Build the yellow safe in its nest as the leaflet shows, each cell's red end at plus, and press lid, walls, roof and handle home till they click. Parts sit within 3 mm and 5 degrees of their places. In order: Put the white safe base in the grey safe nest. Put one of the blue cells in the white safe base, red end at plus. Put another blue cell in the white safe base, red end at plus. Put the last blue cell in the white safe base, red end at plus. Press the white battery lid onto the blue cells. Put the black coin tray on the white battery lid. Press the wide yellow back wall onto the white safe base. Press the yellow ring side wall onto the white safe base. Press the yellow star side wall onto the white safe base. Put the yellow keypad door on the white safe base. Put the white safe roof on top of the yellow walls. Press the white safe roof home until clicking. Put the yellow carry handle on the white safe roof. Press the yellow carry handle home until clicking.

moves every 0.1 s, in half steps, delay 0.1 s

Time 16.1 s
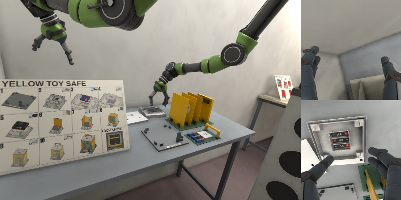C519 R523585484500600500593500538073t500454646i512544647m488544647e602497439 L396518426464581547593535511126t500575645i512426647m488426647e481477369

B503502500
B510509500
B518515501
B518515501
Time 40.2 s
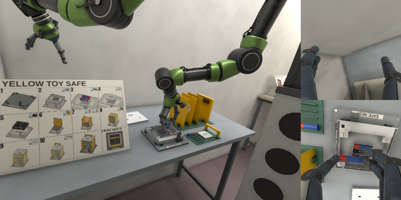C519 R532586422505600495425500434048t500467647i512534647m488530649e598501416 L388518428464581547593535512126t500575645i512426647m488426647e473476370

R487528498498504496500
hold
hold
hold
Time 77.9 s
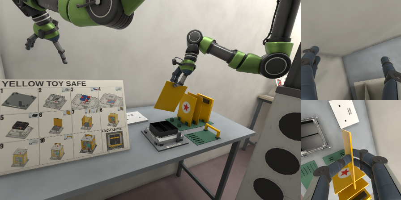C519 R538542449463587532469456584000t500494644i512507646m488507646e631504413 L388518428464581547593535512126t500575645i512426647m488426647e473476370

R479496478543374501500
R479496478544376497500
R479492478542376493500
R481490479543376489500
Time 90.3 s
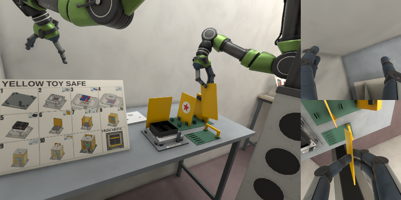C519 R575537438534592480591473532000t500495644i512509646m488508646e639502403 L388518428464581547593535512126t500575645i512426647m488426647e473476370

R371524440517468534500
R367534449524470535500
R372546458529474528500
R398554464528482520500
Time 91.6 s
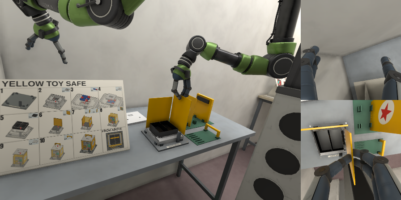C519 R543551424514599507586484549000t500495644i512508646m488508646e636503415 L388518428464581547593535512126t500575645i512426647m488426647e473476370

R500502507
R497504510
R497506510
R498508506
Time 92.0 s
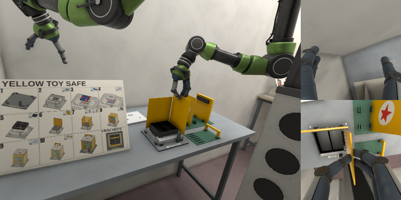C519 R543552425514599507586484549000t500495644i512508646m488508646e635504415 L388518428464581547593535512126t500575645i512426647m488426647e473476370

R500512503
R502514501
R503514500
R503512500
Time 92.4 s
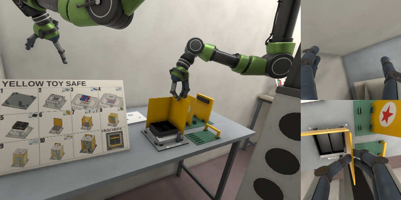C519 R542554426514599507586484549000t500495644i512508646m488508646e635504415 L388518428464581547593535512126t500575645i512426647m488426647e473476370

R502512501
R500514500498500499500
R500514500
R500514500
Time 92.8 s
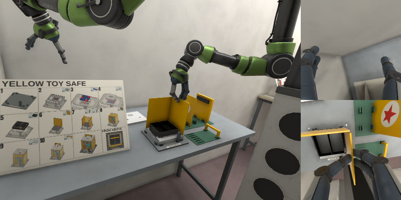C519 R542556426514599507586484549000t500495644i512508646m488508646e635504415 L388518428464581547593535512126t500575645i512426647m488426647e473476370

R503512500t500528482i500474485
R503510500
R503498500
hold
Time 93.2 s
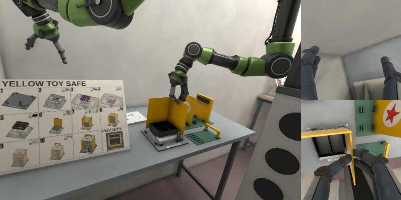C519 R542558426514599507586484549000t500495644i512508646m488508646e634504415 L388518428464581547593535512126t500575645i512426647m488426647e473476370

hold
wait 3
R503500500
R503506500
R504512501
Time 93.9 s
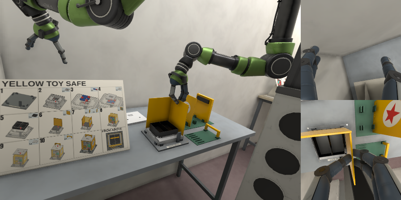C519 R542558426514599507586484549000t500495644i512508646m488508646e634504415 L388518428464581547593535512126t500575645i512426647m488426647e473476370

R504518501
R506522499
R506522499
Rt500529479i500476487m500474486
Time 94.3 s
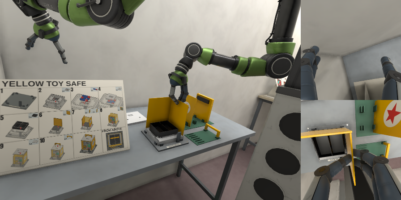C519 R542558426514599507586485549000t500495644i512509646m488508646e634504415 L388518427464580547593535512126t500575645i512426647m488426647e473476370

hold
hold
hold
hold
R504514501500500500500t500515492i500487495m500485494
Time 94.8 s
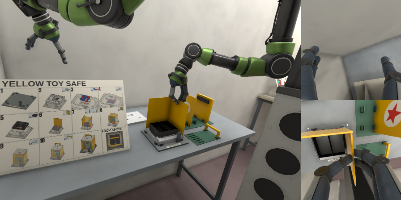C519 R542559426514599507586484549000t500497643i512510646m488509646e634504415 L388518428464581547593535512126t500575645i512426647m488426647e473476370

R503508500t500499500i500499500m500499500
R503506500t500498500i500501500m500501500
R503502500t500497501i500502500m500502500
R503498500t500496500i500502499m500502499
R503490500t500489501i500507500m500507499
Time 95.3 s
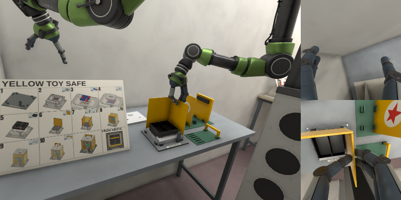C519 R542559426514599507586484549001t500495643i512512646m488512647e634504415 L388518428464581547593535512126t500575645i512426647m488426647e473476370

R502474497t500487501i500509500m500508499
R504456501t500490502i500506501m500505500
R513440519t500494501i500501500
R526432546498502499500t500497501i500499500
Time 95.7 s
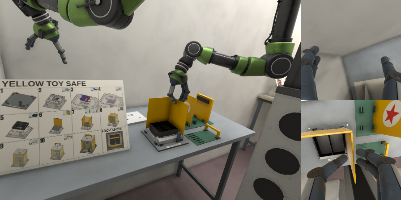C519 R541556426514599507586484549020t500483644i512520646m488519646e634504415 L388518428464581547593535512126t500575645i512426647m488426647e473476370

R545442581i500499500
R561458607
R572480623500500497500
R577496626502500497500
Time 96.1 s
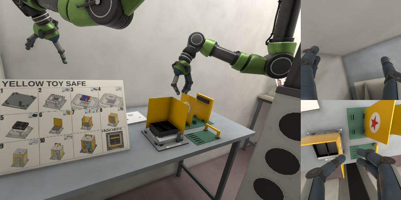C519 R547546437514599506586485548022t500480645i512519646m488519646e634504413 L388518428464581547593535512126t500575645i512426647m488426647e473476370

R575512622504500498500
R570524611506500499500
R553536581
R534542549
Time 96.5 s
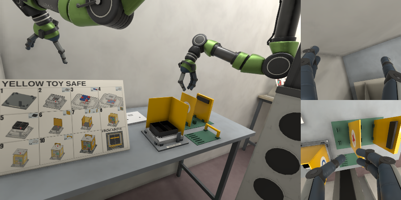C519 R560547459515599507586484548022t500480645i512519646m488519646e632504408 L388518428464581547593535512126t500575645i512426647m488426647e473476370

R517534522
R507520507503500500500
hold
hold
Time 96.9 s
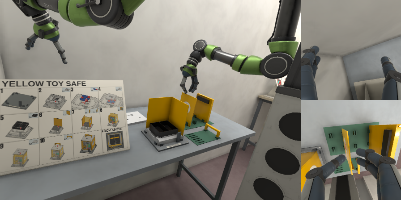C519 R563552464515599508586483548022t500480645i512519646m488519646e632504408 L388518428464581547593535512126t500575645i512426647m488426647e473476370

hold
R503514500t500504500i500496500m500496500
R503528500
R503538500t500505500i500495500m500496500
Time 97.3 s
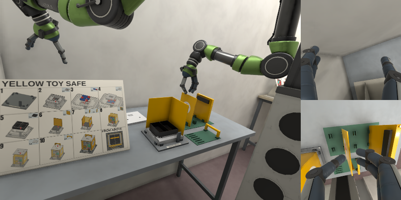C519 R563554464515599508586483548019t500482645i512518646m488518646e632504408 L388518428464581547593535512126t500575645i512426647m488426647e473476370

R503538500t500505500i500495500m500495500
R503528500t500504500i500495500
R503514500t500505500i500495500m500495500
Rt500505500i500495500m500495500
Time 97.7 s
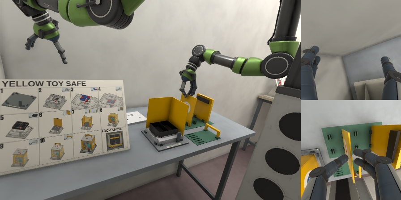C519 R563559464515598508586483548009t500487645i512513647m488513646e632503408 L388518428464581547593535512126t500575645i512426647m488426647e473476370

Rt500505500i500495500m500495500
Rt500505500i500495500m500495500
Rt500499500i500498500m500495500
Rt500506497i500495498m500495498
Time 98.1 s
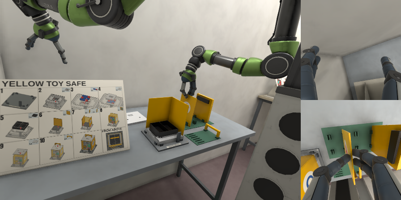C519 R563560464515599508586483548000t500491646i512508647m488508647e632503408 L388518428464581547593535512126t500575645i512426647m488426647e473476370

Rt500519489i500485492m500486492
Rt500530480i500477487m500479487
Rt500531479i500476486m500477486
hold
Rt500528481i500476486
R503486500
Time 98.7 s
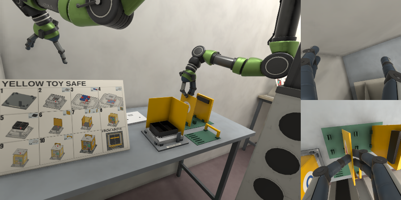C519 R563560464515599508586483548000t500493644i512507646m488507646e632503408 L388518428464581547593535512126t500575645i512426647m488426647e473476370

R503464500
R501438498
R500418493
R492400480
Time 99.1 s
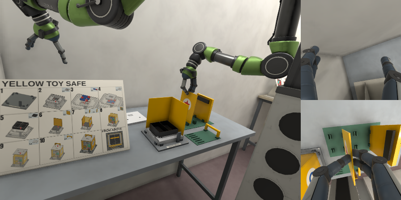C519 R563554464515599508586483548000t500493644i512507646m488507646e632503408 L388518428464581547593535512126t500575645i512426647m488426647e473476370

R480382459497500500500
R468370438496498499500
R460366422
R454370409
